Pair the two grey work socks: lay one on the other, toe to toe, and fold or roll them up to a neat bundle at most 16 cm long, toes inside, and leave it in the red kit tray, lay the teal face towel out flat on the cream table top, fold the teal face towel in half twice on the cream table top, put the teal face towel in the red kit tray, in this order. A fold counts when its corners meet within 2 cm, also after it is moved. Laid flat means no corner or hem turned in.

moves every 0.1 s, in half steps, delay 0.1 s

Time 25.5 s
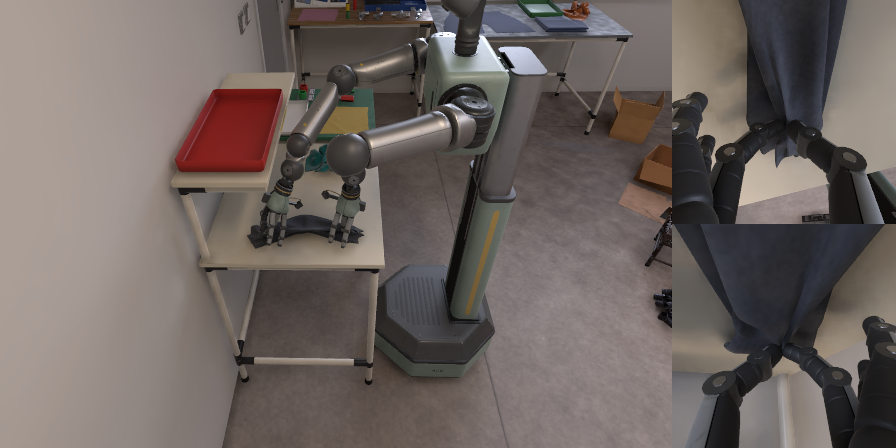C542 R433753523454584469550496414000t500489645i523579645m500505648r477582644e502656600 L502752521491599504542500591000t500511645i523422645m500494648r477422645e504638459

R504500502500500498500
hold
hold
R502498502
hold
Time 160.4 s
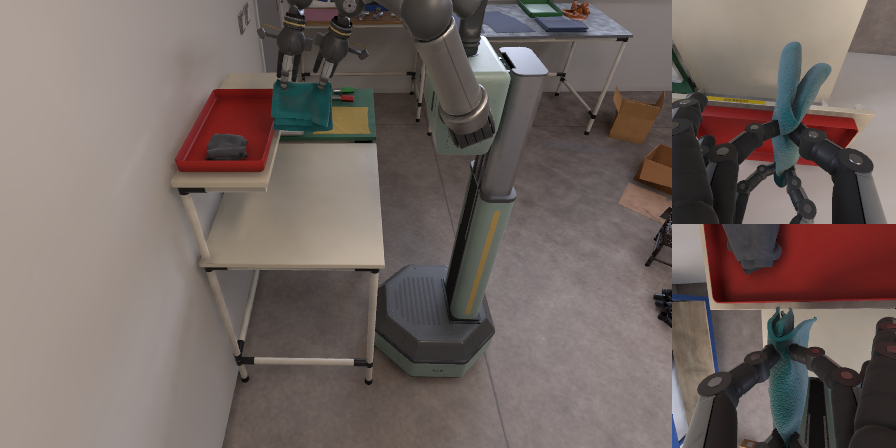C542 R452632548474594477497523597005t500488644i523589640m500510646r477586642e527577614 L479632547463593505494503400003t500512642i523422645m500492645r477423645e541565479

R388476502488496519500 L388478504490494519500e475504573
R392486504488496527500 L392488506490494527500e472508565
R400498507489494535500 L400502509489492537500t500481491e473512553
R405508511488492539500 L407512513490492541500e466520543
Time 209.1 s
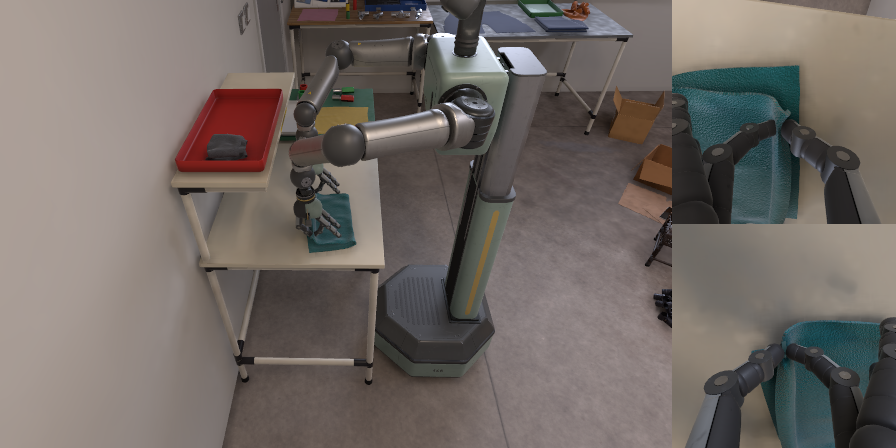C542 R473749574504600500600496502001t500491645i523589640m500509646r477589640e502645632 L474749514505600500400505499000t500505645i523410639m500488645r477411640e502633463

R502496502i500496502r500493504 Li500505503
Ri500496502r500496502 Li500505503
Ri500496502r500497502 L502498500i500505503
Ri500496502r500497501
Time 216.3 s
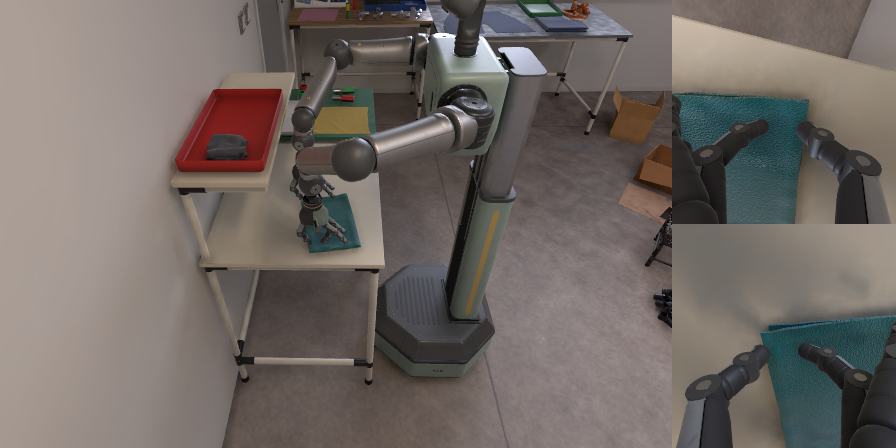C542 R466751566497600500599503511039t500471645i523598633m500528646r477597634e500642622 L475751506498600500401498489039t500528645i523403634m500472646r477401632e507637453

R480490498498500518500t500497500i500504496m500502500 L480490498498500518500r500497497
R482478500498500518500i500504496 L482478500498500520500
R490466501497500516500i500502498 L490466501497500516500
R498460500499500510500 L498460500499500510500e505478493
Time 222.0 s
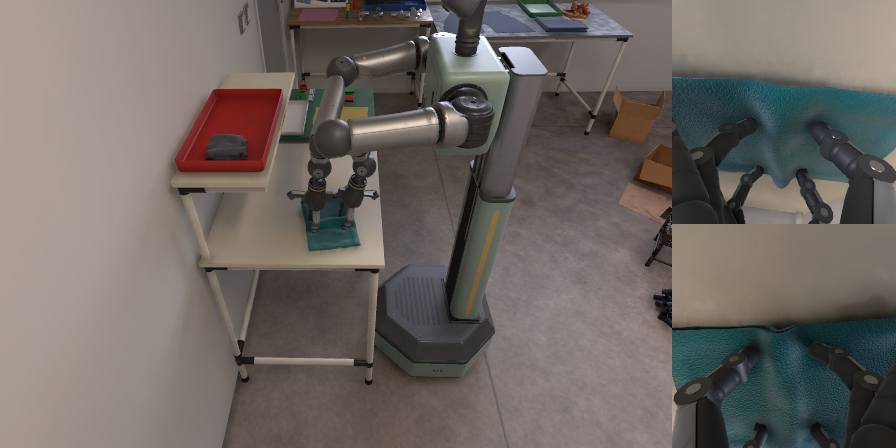C542 R473756533484599499484498599046t500467645i523603629m500531646r477603629e502646594 L499756537469595500515505401050t500535645i523397629m500468647r477398629e496643483

Rt500505500m500495500 L502502502506500501500t500495500m500505500
R500500502502500500500t500505500m500495500 L502502502506502501500m500505500
Rt500505500m500495500 Lt500495501m500505500
Rt500505500m500495500 L502504502506500499500m500505500
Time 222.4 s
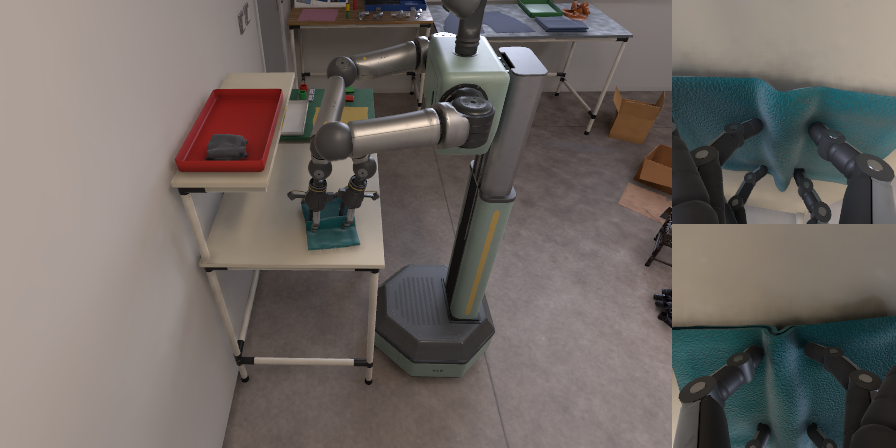C542 R473756533484599500484497599036t500472645i523603629m500526646r477603629e503646593 L499755537469595503514508401041t500532645i523397629m500473647r477398629e496643481

Rt500505500m500495500 Lt500496500m500506500
Rt500505500m500495500 L502504504t500495500m500506500
Rt500505500m500495500 Lt500495500m500506500
Rt500505500m500495500 Lm500506500
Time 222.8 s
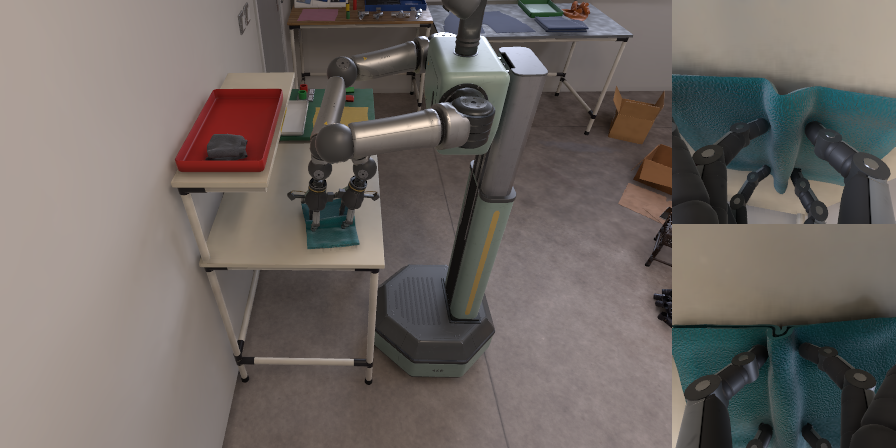C542 R473756533484599500484497599026t500477645i523603629m500521646r477603629e503646593 L499755537469595504514509401032t500529645i523397629m500479647r477398629e497643479

Rt500505500m500495500 Lt500495500m500506499
Rt500505500m500495500 Lm500506499
Rt500505500m500495500 Lt500496500m500506499
Rt500505500m500495500 Lt500496500m500505500
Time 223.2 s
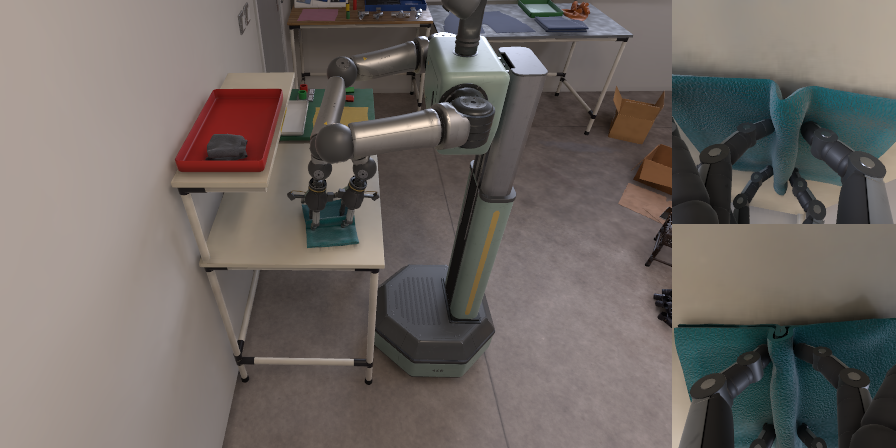C542 R473756533484599500484497599017t500482645i523603629m500516647r477603629e503646593 L499755537469595505514509401022t500525645i523397629m500485646r477398629e497643479

Rt500505500m500495500 Lt500496500m500504500
Rt500506500m500494500 Lt500496500m500504500
Rt500506499m500493499 Lt500496501m500505500
Rt500502499m500495499 Lm500505500
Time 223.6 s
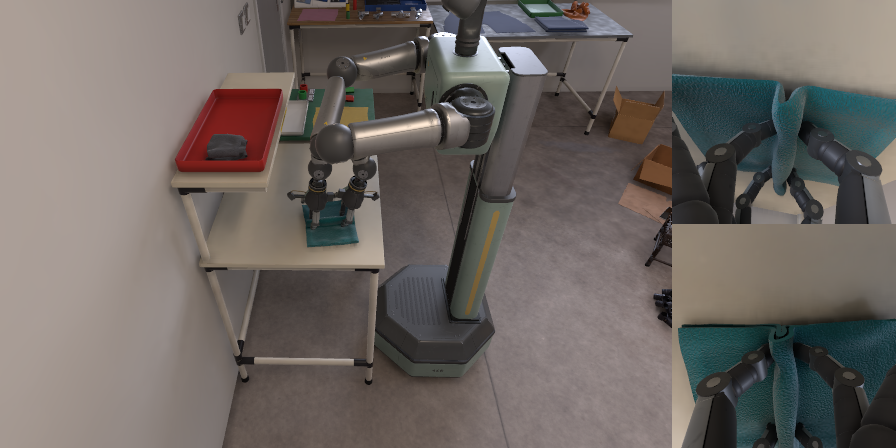C542 R473755533484599500484497599011t500485646i523603629m500514648r477603629e503646593 L499755537469595505514510401014t500521645i523397629m500489647r477398629e497643479

Rt500510496i500498502m500485494r500499501 Lt500496501m500506500
Rt500519491i500495504m500472485r500496503 Lt500501500m500507499
Rt500527486i500494505m500462476r500493506 Lt500501500m500508499
Ri500494505r500494505 Lt500497499m500506497
Ri500494505r500494505 Lt500486496i500502502m500519490r500503503
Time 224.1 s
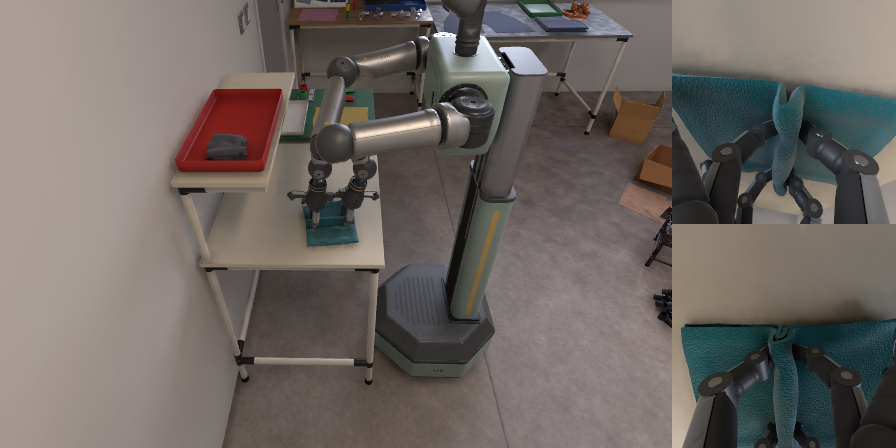C542 R473755533484599500484497599005t500488645i523598633m500510646r477598633e503646593 L499755537469595505514510401012t500521645i523397629m500492648r477398629e497643479

Ri500493505r500494505 Lt500477491i500505504m500531480r500506505
Ri500493505r500494505 Lt500474488i500508506m500536475
Ri500493504 Li500507505r500506505
Ri500493504 Li500506505r500506505
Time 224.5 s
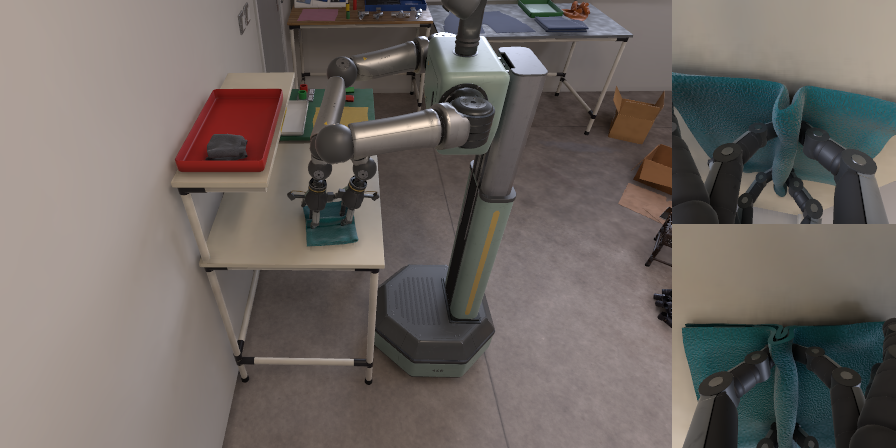C542 R473756533484599500484497599005t500488645i523590638m500510646r477591638e503646593 L499756537469595505514510401005t500517644i523404634m500494646r477403634e497643479

Ri500493504r500499501 Li500507504r500507505
R502498500i500493504 L504500500i500507504r500507505
R504492500i500493504 L506494499i500507504
R506484499 L508486497i500507504r500504503
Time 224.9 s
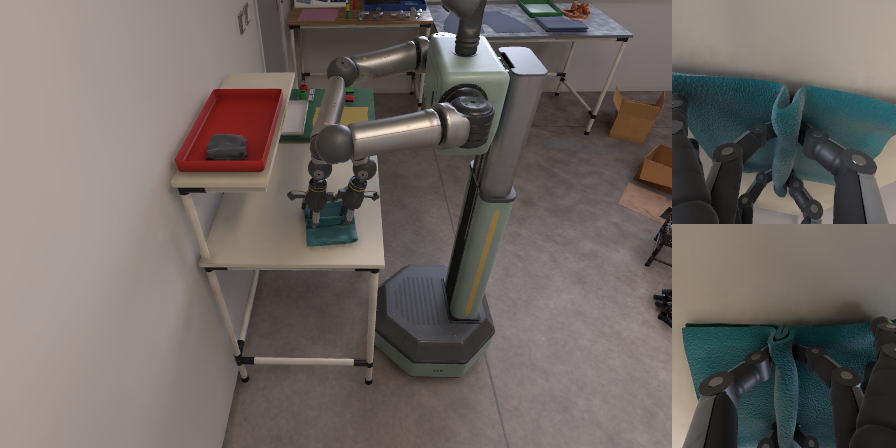C542 R473755533484599501484497599005t500488645i523582643m500510646r477588640e503646593 L499755537469595505514510401005t500517644i523412640m500494646r477410639e497643479

R510474497 L512474495i500507504
R512464495 L514466495i500507504r500501500
R513462493 L514462495i500506503r500499499
R514468495 L514468495
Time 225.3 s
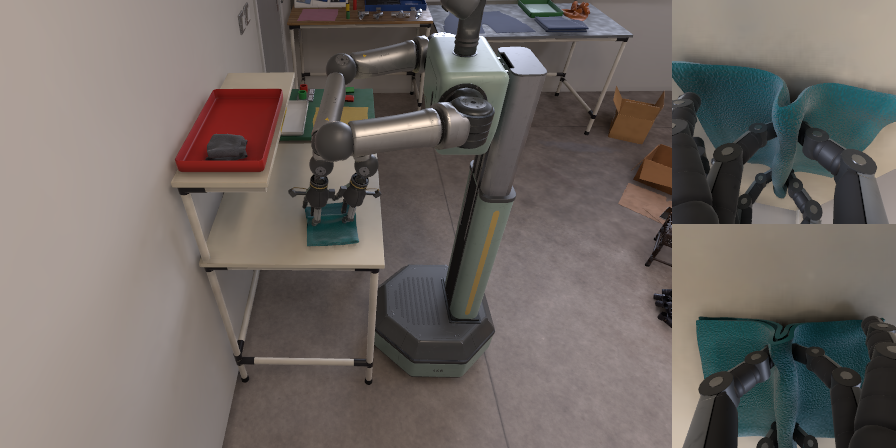C542 R475749532484599500484497599005t500488644i523578645m500510646r477589640e502642594 L501750536469595506514510401005t500517644i523419644m500494646r477414642e497638477

R508476497 L510476497
R504486500 L506486499
hold
L502498502
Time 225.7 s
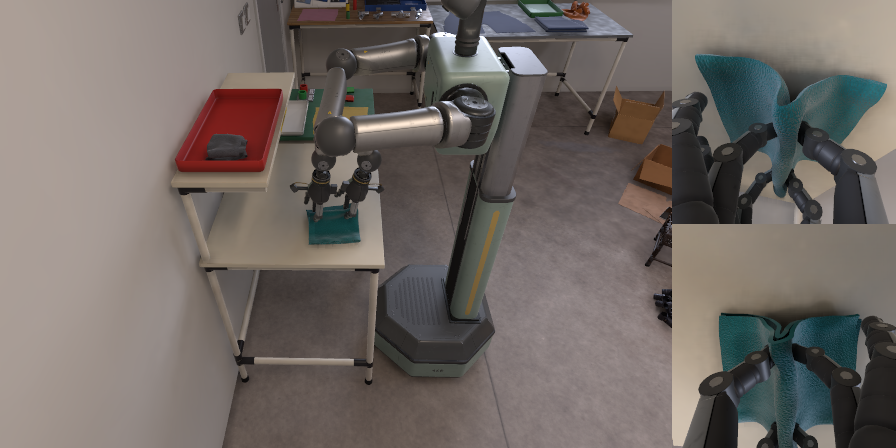C542 R476745531484599500484497599005t500488644i523578645m500510646r477589640e502640594 L503746535469595506514510401005t500517644i523422645m500494646r477416643e497636477

hold
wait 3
L502500504
hold
hold
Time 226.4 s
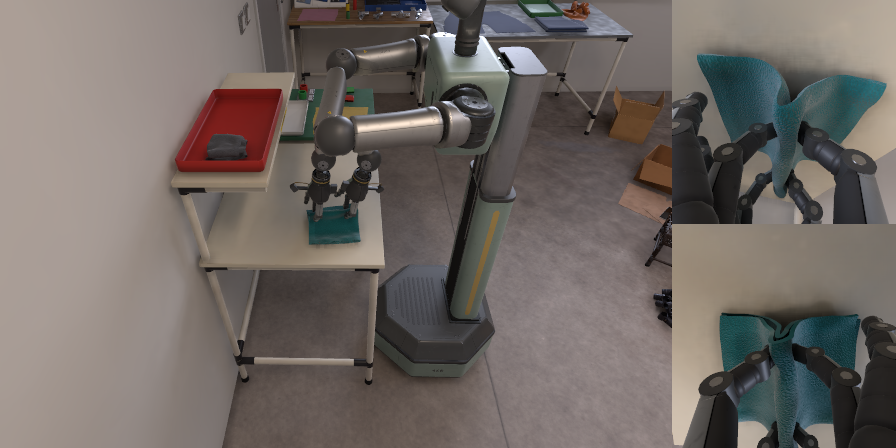C542 R476745531484599500484497599005t500488644i523578645m500510646r477589640e502640594 L503746535469595506514510401005t500517644i523422645m500494646r477416643e497636477

hold
R502490504494504501500 L504490498498504500500
R502478504488508499500 L503478494494510501500e502474500
R500462502476510498500 L501460488488514499500
R500448502466514499500 L501448484484514495500
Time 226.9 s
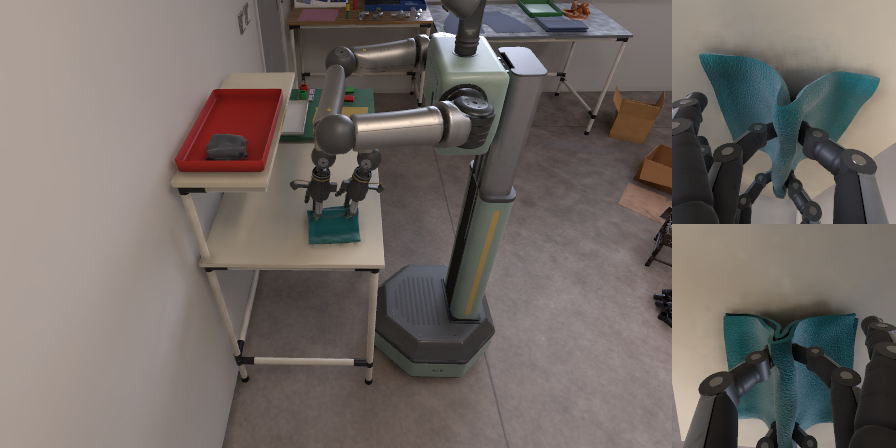C542 R476742531485599495488503599004t500488645i523578645m500510646r477589640e501638602 L503743534469595504509507401005t500517644i523422645m500494646r477416643e497631477

R500436504456514498500 L501434484476512496500
R500432504449510497500 L501430488470510497500e505426558
R501448514454504498500 L502446502470504497500e503434580
R502472524464500499500 L501470516474498498500e502462590
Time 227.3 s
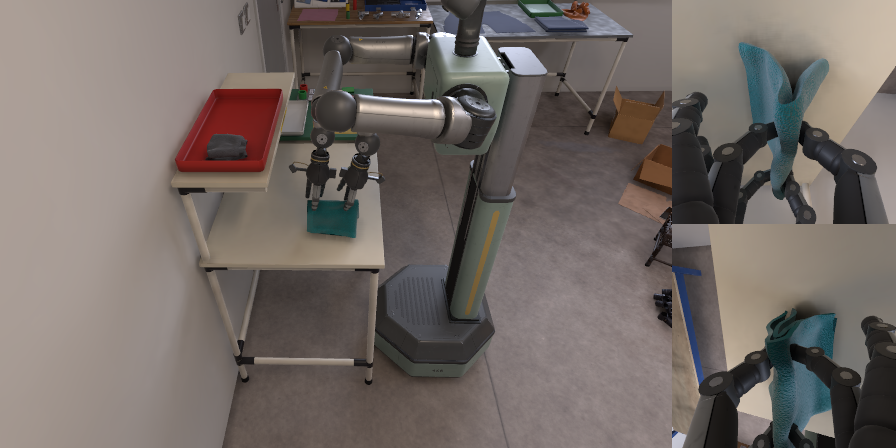C542 R475729531484592465496535593004t500488645i523578645m500510646r477589640e501639628 L503729530472595489500489401005t500517644i523422645m500495646r477416643e499616488

R503500536480500500500 L501500532484498499500
R504524548m500466479 L502524548
R503534558504500500500 L505536560506502499500
R504540566512502499500 L506540568514504501500
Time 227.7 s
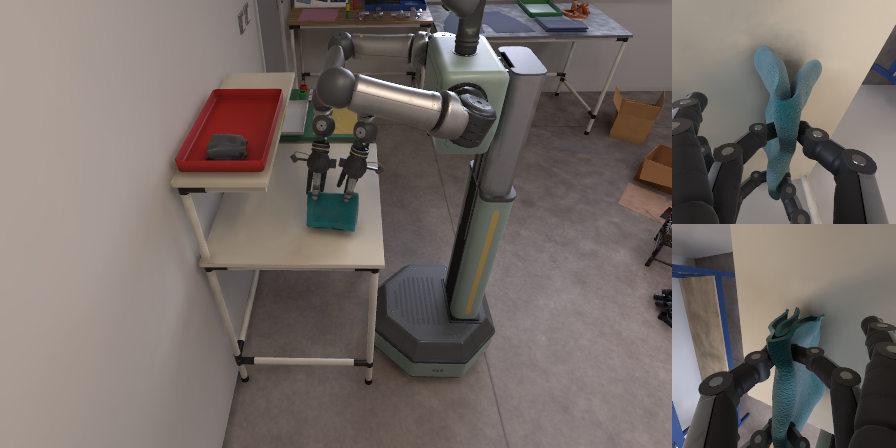C542 R476730540484587454496546589004t500488645i523578645m500509645r477589640e504643642 L503731538473594480501480402005t500517644i523422645m500495646r477416643e497619503

R504538570520504498500 L506538570520506500500
R505538572526504500500 L506538570524506500500e492538503
R504538568532504499500 L506540568530508499500e493538489
R504540566536506499500 L508542566534510499500
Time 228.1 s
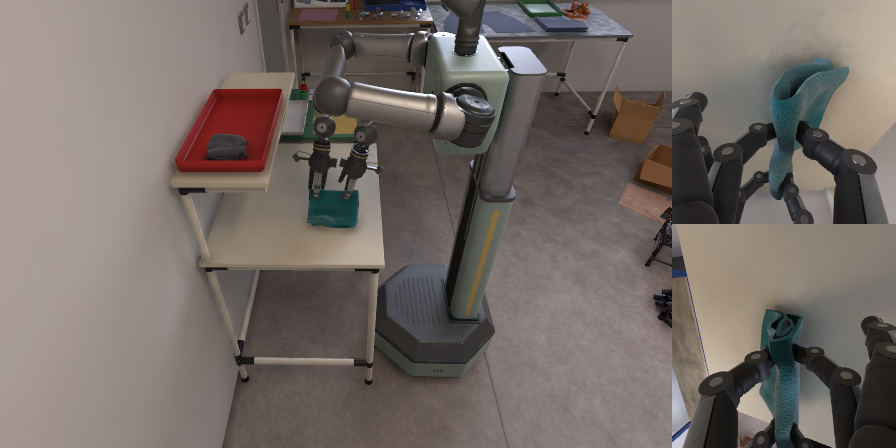C542 R477739556484593468499532595004t500488645i523578645m500510646r477589640e504642643 L504739554473596496497495400005t500517644i523422645m500495646r477416643e496628505

R504542562540508498500 L506542564538512499500
R503538558542506498500m500465478 L505540558538512499500
R502532548538506499500 L507536550534510499500
R501526538530506499500 L506528540528508499500
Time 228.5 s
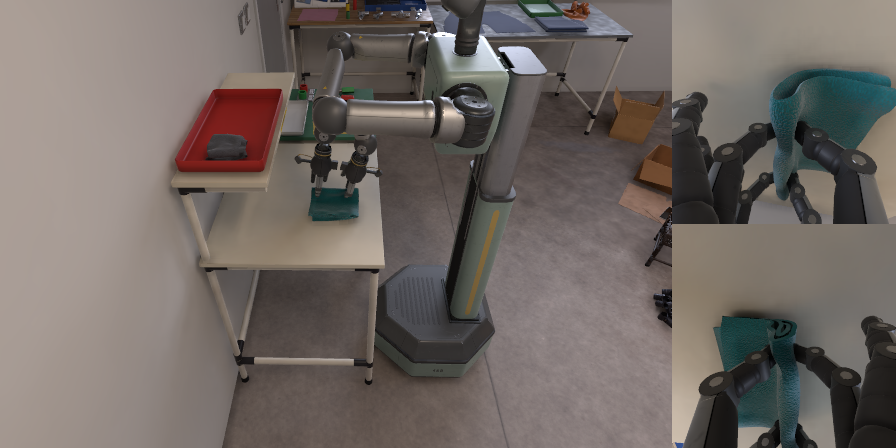C542 R477748570485599497503504600004t500488644i523578645m500510646r477589640e501641633 L504749568475594523489521403004t500516643i523422645m500494647r477416643e495640496

R503518528520504500500 L504518526520506500500
R502508518512502501500 L503508514512502501500e502516478
R501502508 L503502508e499504492
Le497502494
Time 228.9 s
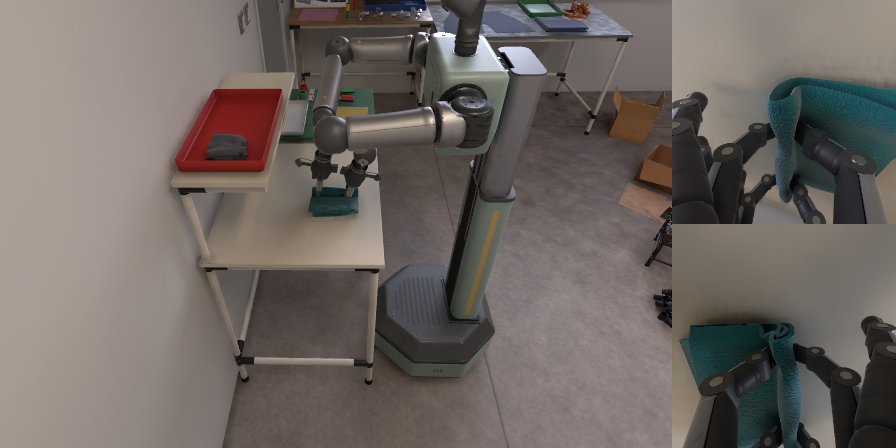C542 R477752575485598510506491599004t500489644i523578645m500510646r477589640e501642628 L504752574475590535487532406004t500516643i523422645m500494647r477416643e495644492

R502500500502500500500 L504500500
hold
hold
R502494496496500500500 L504494496498500500500
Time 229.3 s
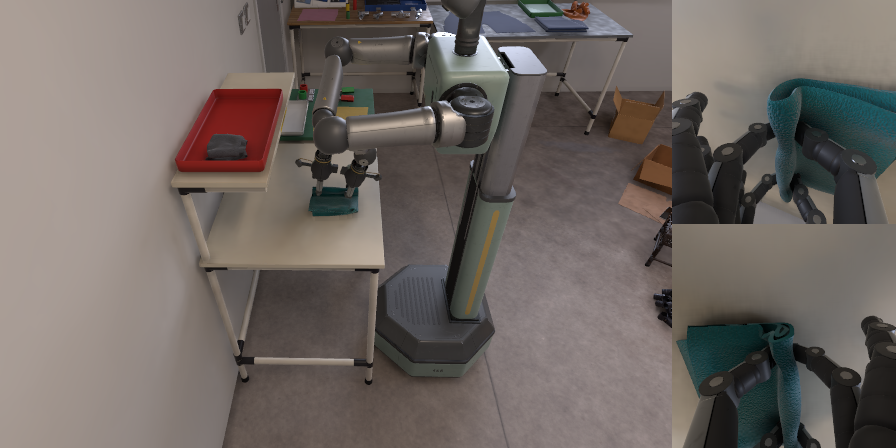C542 R478752575485598511506490599004t500489644i523578645m500510646r477589640e500642627 L504752574475590535487532406004t500516643i523422645m500494647r477416643e495645492

R501488490490498501500 L503490490492500499500
R500478480484498501500 L502480480486496499500
R500472474478496502500 L502472474480494502500
R499470468474496500500 L501468470478494502500
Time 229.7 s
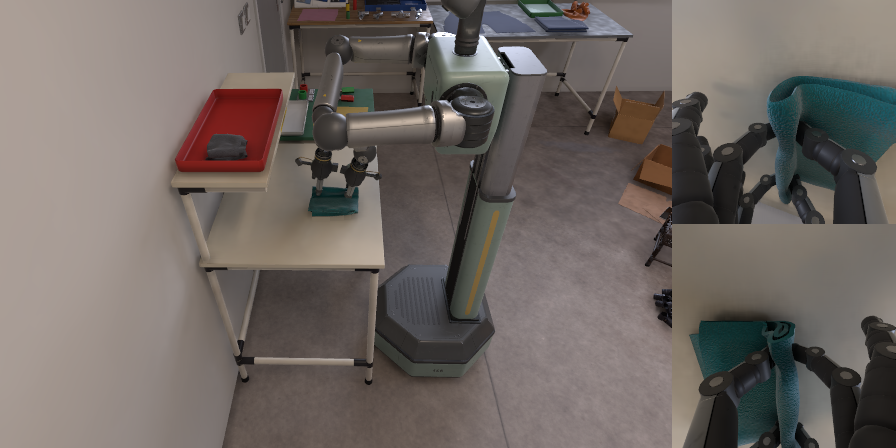C542 R477749572485599502505498600004t500489644i523578645m500510646r477589640e502641633 L504749570475593528489525404004t500516643i523422645m500494647r477416643e495640496

R499470470476496500500 L501470468478494500500
R500476476480498502500 L502476476482494500500
R501484484486498501500 L501484484488496501500
R501492490 L501492492
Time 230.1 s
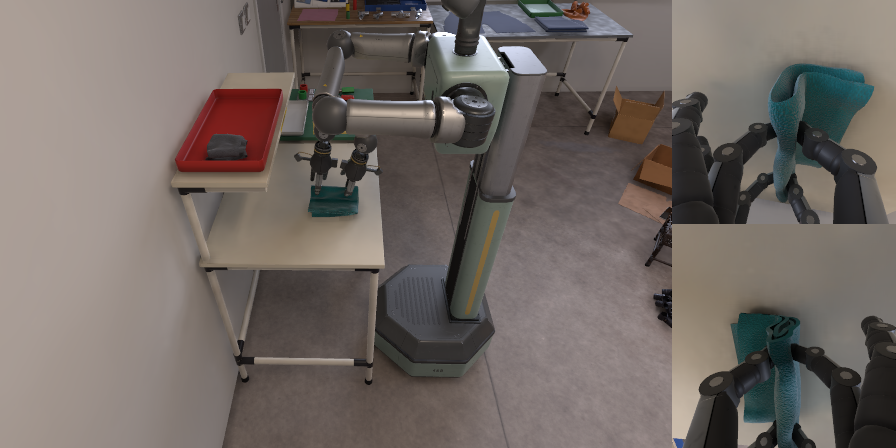C542 R477744566484598487502514599004t500488644i523578645m500510646r477589640e503640640 L504744565474596513492512401005t500516643i523422645m500494646r477416643e495634501

L502496496
L504498498498500500500
hold
hold
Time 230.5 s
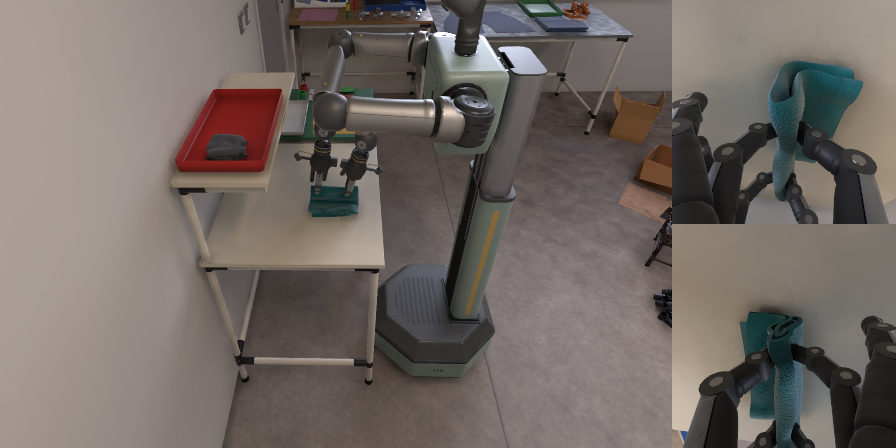C542 R477743565484598485501515599004t500488644i523578645m500510646r477589640e503640640 L504744564473596511493510401005t500516643i523422645m500494646r477416643e495633502

R502488502 L502488502e502486502
R502476504502500500500e500480498 L502476504502500500500
R503458508 L503458508
R503442510504502500500 L503442512502502500500
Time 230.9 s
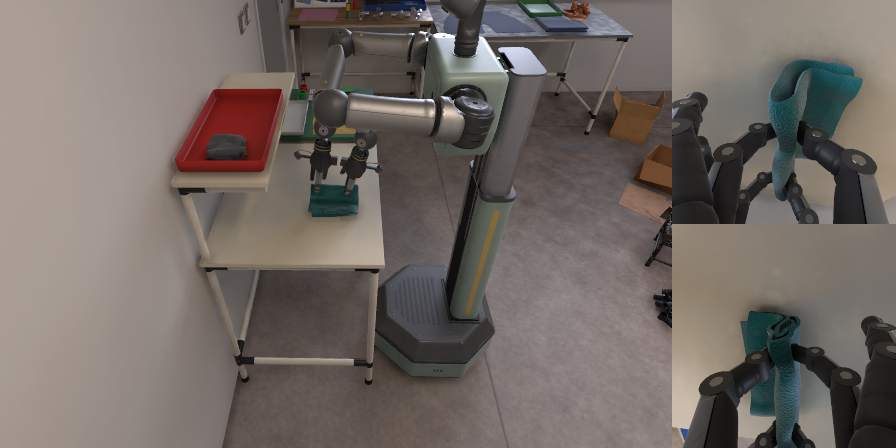C542 R477740566484598486501515599004t500488644i523578645m500510646r477589640e504636641 L504740565473596512493511401005t500516643i523422645m500494646r477416643e496629502

R504434520508502499500 L504434520504502502500
R503428532510502499500 L505430532508502501500
R502440548512502499500 L504442546510502499500
R504454564514502499500 L504454564512504499500e505480516
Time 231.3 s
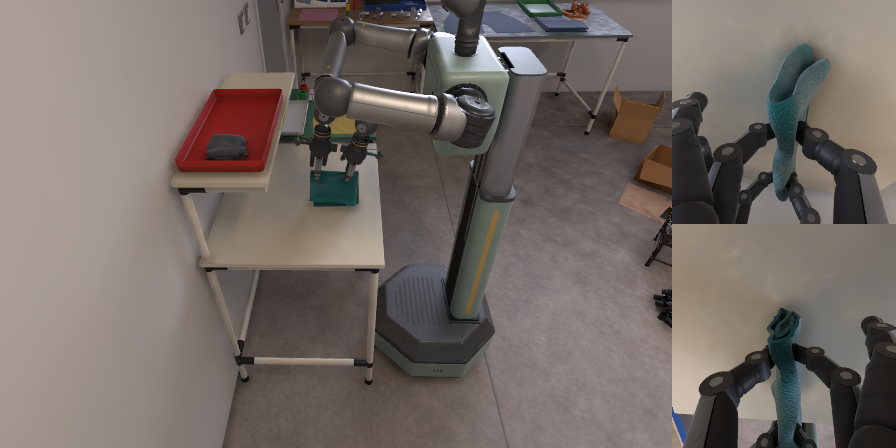C542 R477726571484598491503509600004t500488644i523578645m500510646r477589640e506627644 L504726570473595517491515402004t500516643i523422645m500494646r477416643e497621501

R505470580516502501500 L505472580514504501500e503494530
R504478592518502500500e521460528 L506480590518506500500e501510532
R505484596520504498500e522452520 L509486596520506498500e499520528
R504488590522504498500e517462512 L508490590522506498500e498524524
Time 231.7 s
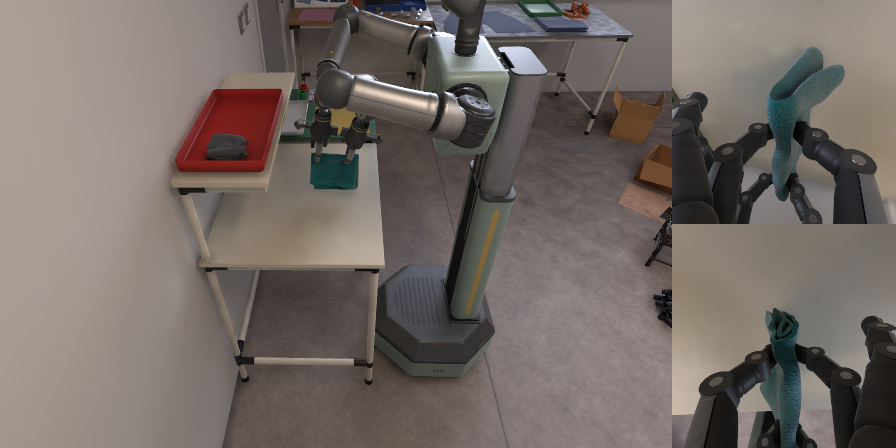C542 R478720590484599503504497600004t500488644i523578645m500510646r477589640e510618650 L505720588474592528488526404004t500516643i523422645m500494647r477416643e498621509

R505496576524504500500e510462495 L507496576522506500500
R503500560524504500500e500470478 L505502560522506500500
R501504538520502498500e494486474 L505506538520506500500
R500506520514502499500 L504508518516504499500
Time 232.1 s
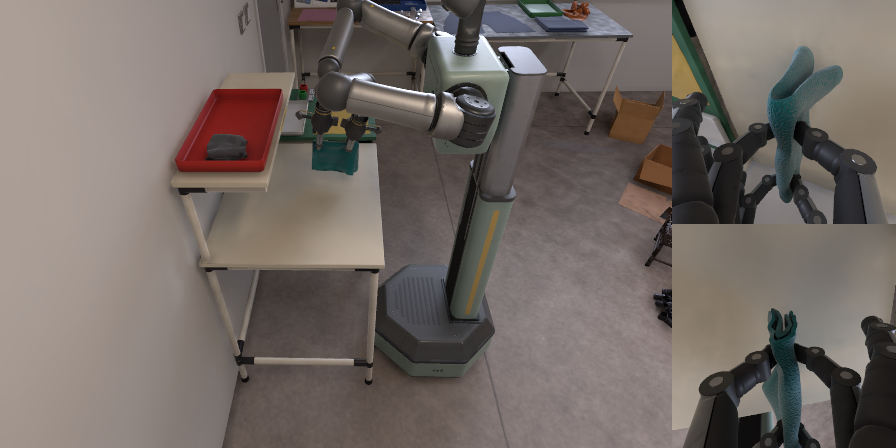C542 R479720606486597520507481598004t500489644i523578645m500510646r477589640e512612648 L506720605477587543484540410004t500516643i523422645m500494647r477416643e497627511

R500510502508502501500 L504512502
R501514490 L503514488
R500522476 L504522474
R499530464498500500500 L503532462498500500500
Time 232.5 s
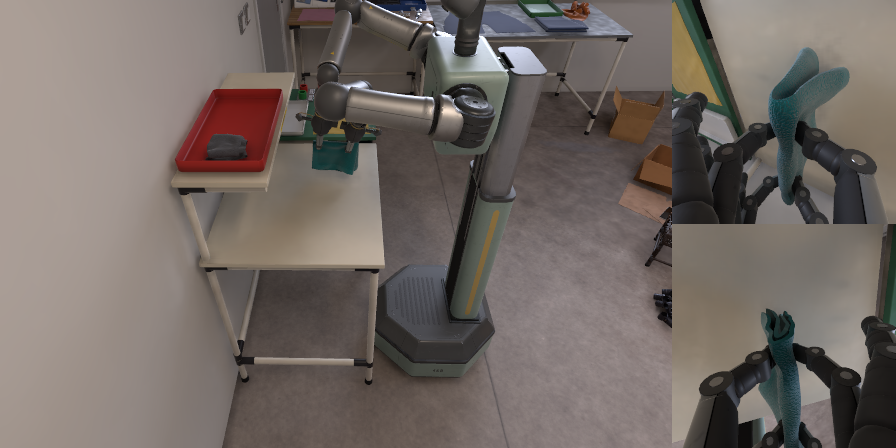C542 R479722606486596524508477597004t500489644i523578645m500510646r477589640e509614644 L506723605477585548483545412004t500516643i523422645m500494647r477416643e496631507

R499538450496498500500 L501538450496500500500
R499542440492498501500 L501542440492498501500
R498540434486498501500 L500542434488496501500e498510476
R500538432482498502500e485546487 L502540430484496501500e501502486
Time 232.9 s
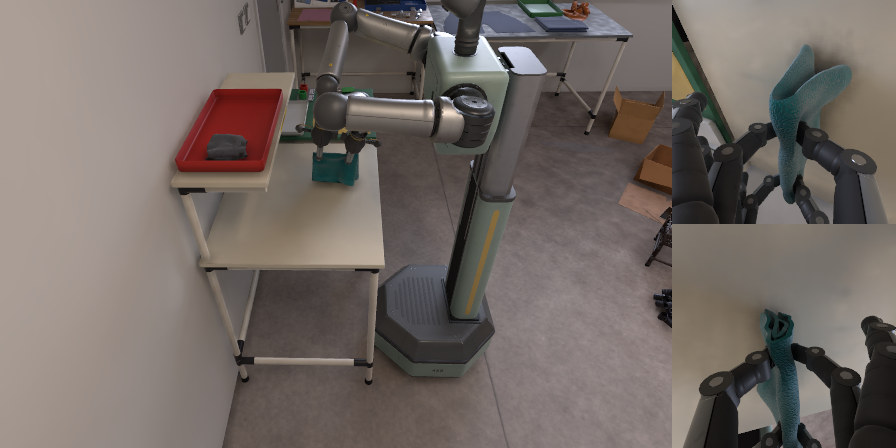C542 R478731595486597520507481598004t500489644i523578645m500510646r477589640e505621638 L505731594477587544484541410004t500516643i523422645m500494647r477416643e495634501

R500538432478496502500 L502538430478494502500e500502498
R500540434474496500500 L502540430474492500500e501502508
R498540436470496501500 L500540432470492501500e502496524
R498538436466496503500 L498538434468490501500
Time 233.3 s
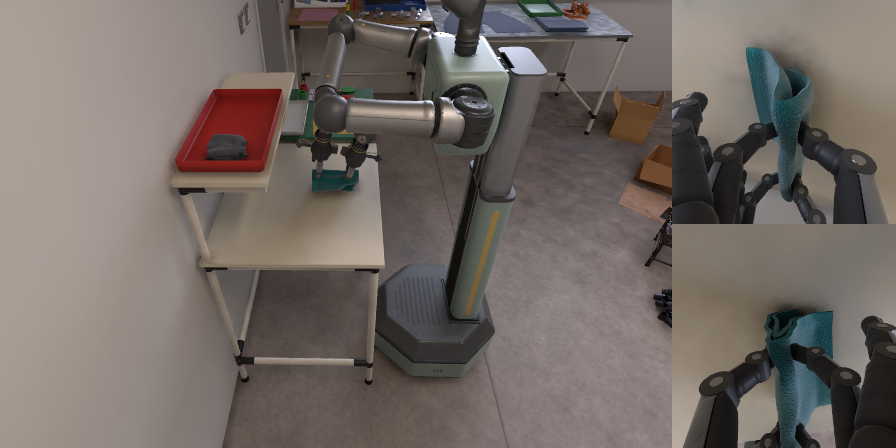C542 R478740580485599503505498600004t500488644i523578645m500510646r477589640e503630638 L505740579474593528488526404004t500516643i523422645m500494647r477416643e495634503

R501538440464494503500 L500538438464490503500
R499536444464494501500 L501536442464490503500
R500530454468496501500 L500530452470490501500
R501524462474496502500 L500524458474492500500
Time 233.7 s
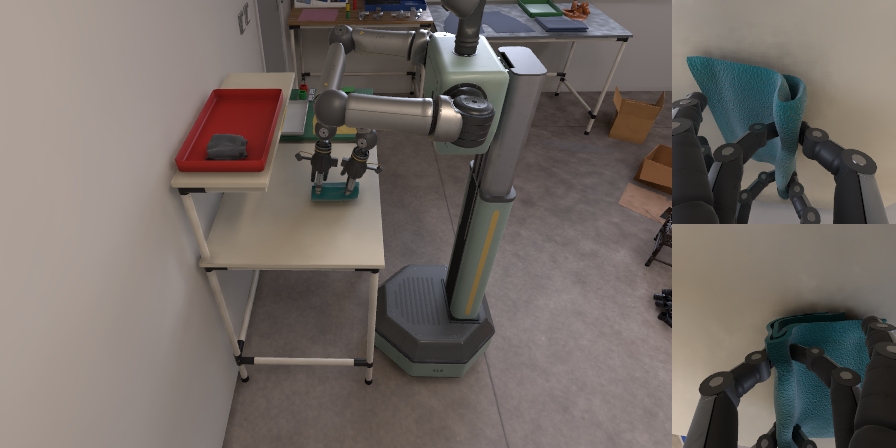C542 R477748567484596478501522597004t500488645i523578645m500510646r477589640e505641645 L504748566472596503495501400004t500516644i523422645m500494646r477416643e496636513

R499514472482496502500 L501516472482496502500
R500508482488498501500 L500508482490498501500
L501504490494498501500
hold
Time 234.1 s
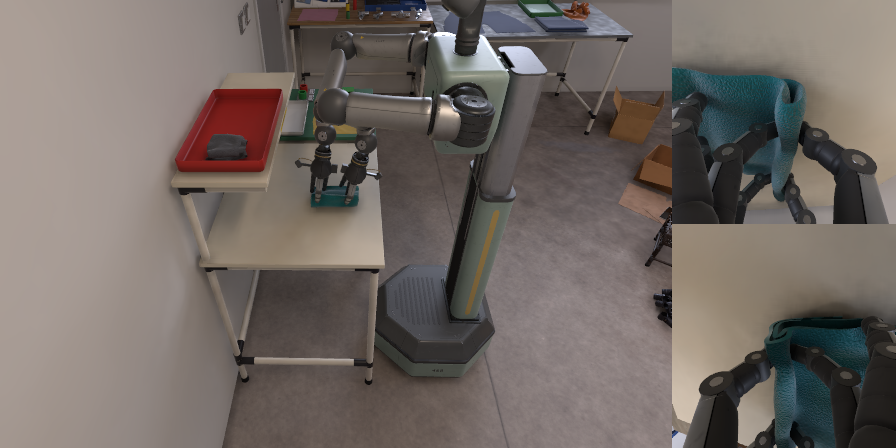C542 R477750562484593468499532595004t500488645i523578645m500510646r477594636e506644646 L504751561472596491498490400005t500517644i523422645m500495646r477416643e497638517

R502508496494500501500
R502506498
hold
Rt500523487m500466479 Lm500534477
R502504496t500514492i500506497m500477487r500498501 L502496496t500486494i500494497m500522486
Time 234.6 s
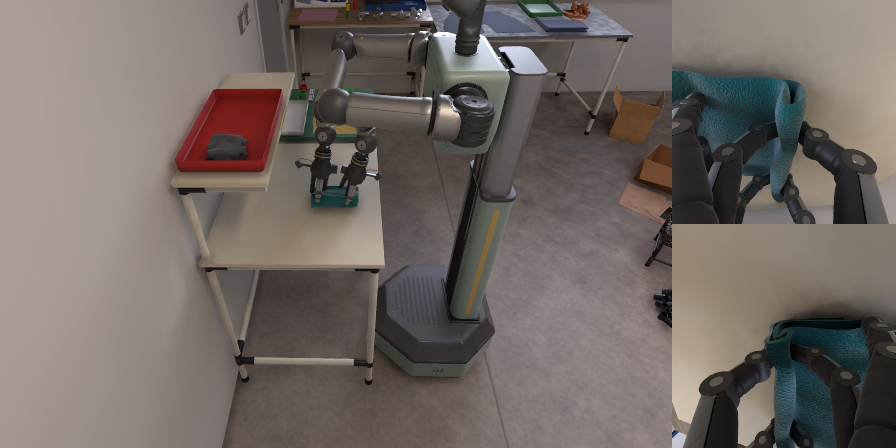C542 R477751562484594469499532595004t500488645i523578645m500510646r477594636e505644646 L504752561472596491499490401005t500517644i523422645m500495646r477416643e497638517

R501502492t500495498i500514492m500501497r500504497 L501494494t500502499i500486492m500497497r500489493
R503500490t500482500i500520487m500518501r500506495 L501494492t500513501i500482489m500478500r500483487
R503496492t500481500i500517488m500521501r500507493 L501492492t500516501i500483489m500475500
R504492496t500482500i500512491m500520501r500506494 L501486494t500516501i500487490m500476501
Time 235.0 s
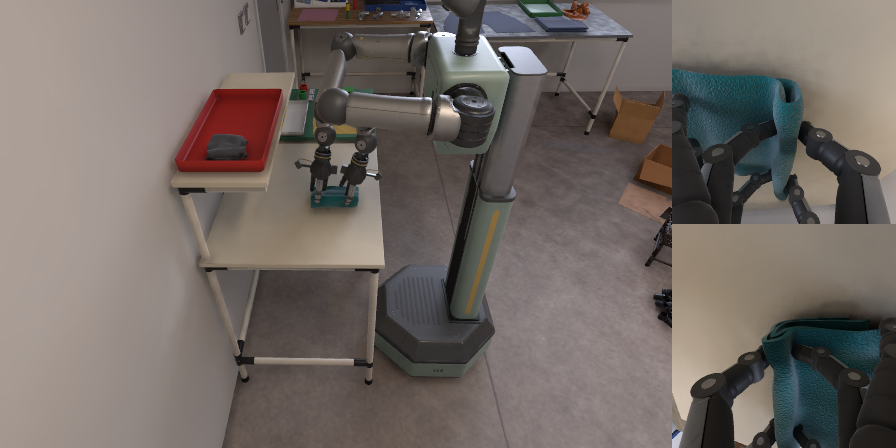C542 R477750560484593467499533594029t500476645i523596635m500522646r477599632e505644646 L504751559472596490499490401029t500525644i523405635m500479646r477405636e497637516

R504486500t500491500m500510500r500506494 L502482498t500508501m500489501r500494495
R505474506500500500500t500497500i500503497m500502500r500507493 L502474504t500502500i500497497m500498500r500494495e502478502
R505466516504502500500m500499500r500506495 L505468514502502502500i500498498m500502500r500494495
R507464533512506499500r500504497 L507464532502506502500r500496496
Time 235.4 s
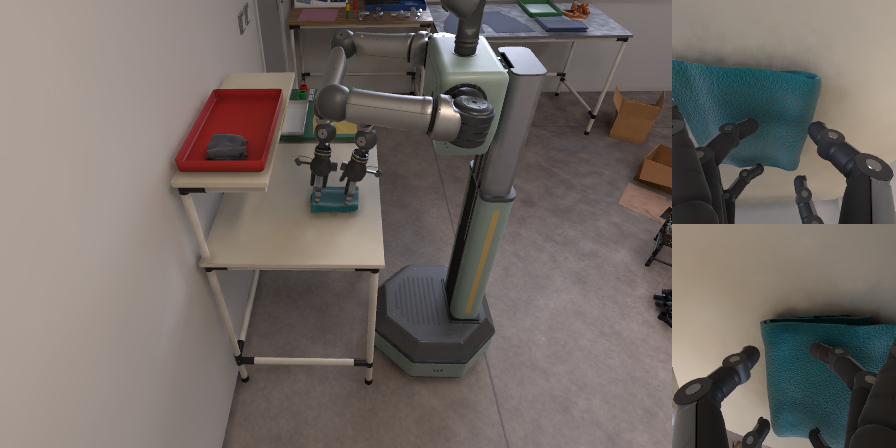C542 R477745562484593468499532595047t500467645i523600631m500531646r477603629e506642648 L504746561472595491498490400046t500533645i523401633m500469646r477400631e497633517

R507466550520510498500i500504497r500501499 L508468547504508502500r500498498
R510478565524512498500i500504496r500498501 L510480563504510502500
R511494575522512498500r500499501e505472508 L513496571504510502500i500498498
R511508571516508499500i500501499r500501499 L512508567502506502500r500499499
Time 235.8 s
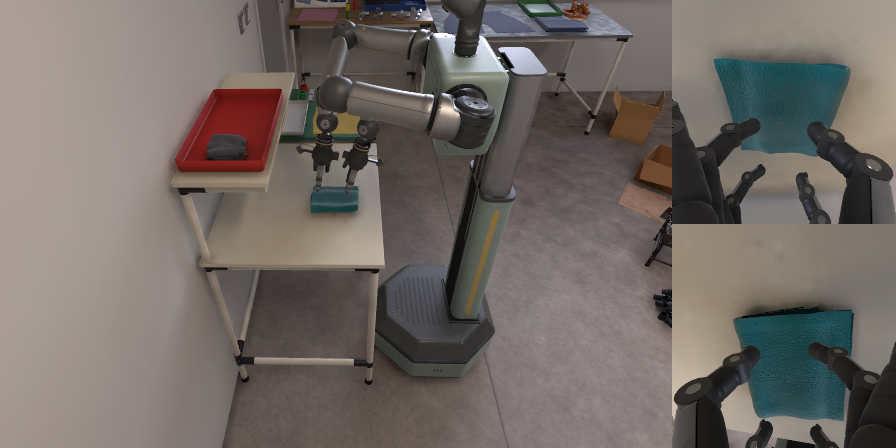C542 R479741576483597484508518598046t500467645i523602629m500531646r477601631e507634650 L506741574470595496491493401045t500532645i523402633m500469646r477398630e500632525

R510512561 L509512557
R508512543504502500500 L508512541i500495495
R506508526 L506508524
R505504508 L505504508
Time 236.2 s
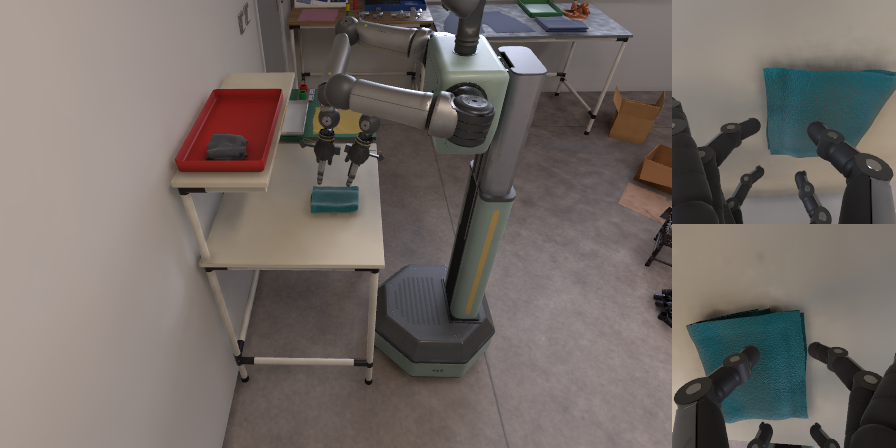C542 R480744586483598488510514599046t500467645i523603629m500531646r477602630e510634655 L507744584470595496490493401045t500532645i523403634m500469646r477397629e502635533

hold
hold
hold
hold
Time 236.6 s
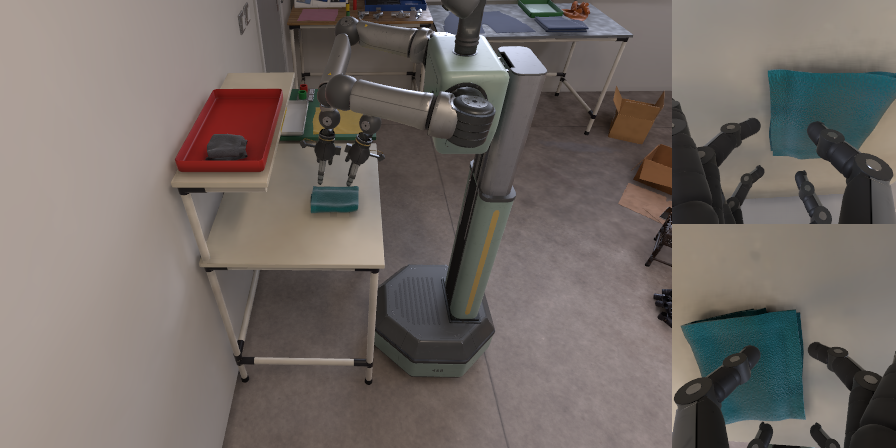C542 R480744587483598488510514599046t500467645i523603629m500531646r477602630e510634655 L507744584470595496490493401045t500532645i523402634m500469646r477397629e503635533

hold
L502498496
R500498496 L499498494
hold
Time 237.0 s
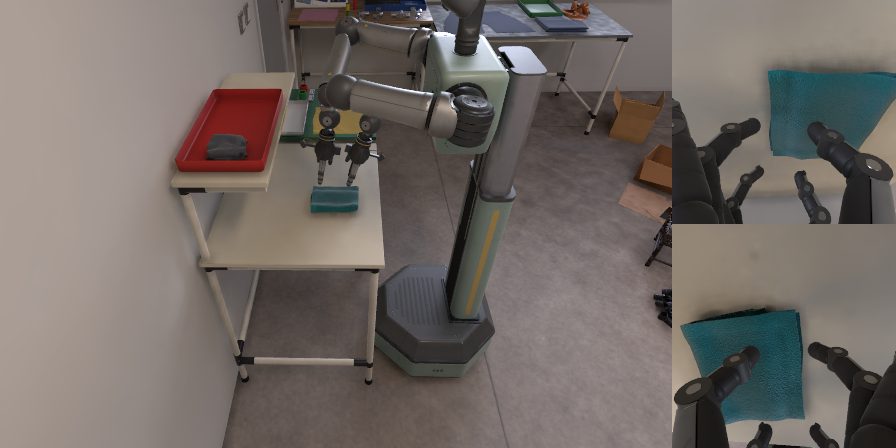C542 R480744587483598488510514599046t500467645i523603629m500531646r477602630e510634655 L507744583470595496490493401045t500532645i523402634m500469646r477397629e502635533

hold
hold
R504504498t500501500r500501499 L502506500t500499500m500501500
R504512498 L504514500t500496500m500505500
R502524500t500505499i500498502m500492499r500499500 L504524500498500500500t500494499i500496496m500509498r500502502
